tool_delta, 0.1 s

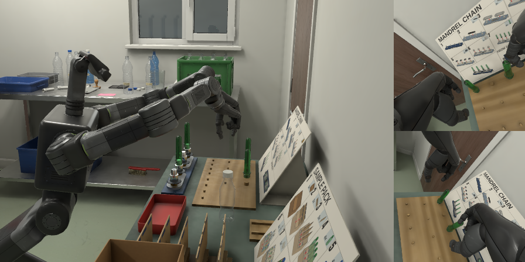R 120 437 1498, 3 100 2, 85 -3 53, 26, tips 15 19 124, 15 75 125, 7 43 74, -10 40 66, -22 39 59. L 140 434 1668, 1 100 0, -100 1 -4, 25, tips 15 -19 124, 15 -75 126, 6 -43 74, -10 -41 66, -21 -39 59. Base. Camera 1475, 0 27 96, 100 -1 0

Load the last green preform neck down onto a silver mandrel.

R476548520498499500501t500500500m500500500r500500500l501499501 L507447522500500500500t500499500i500500500m500500500r500500499l500500500 B500500500
